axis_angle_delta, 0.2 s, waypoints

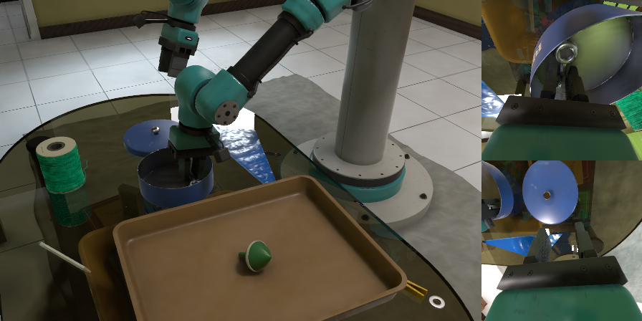R 607 -253 152, 40 -2 -92, -27 -96 -10, 44. L 752 -50 19, 16 -7 -99, 90 -40 17, 18. Camera 1299 557 592, -63 -54 -56, -65 76 0

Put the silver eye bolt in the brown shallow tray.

right position: 0.1 0.0 0.0; rotation: 0.14 -0.99 0.08 0.3
left position: 0.0 0.0 -0.1; rotation: 0.06 -0.26 0.96 1.0; gripper: 1.8
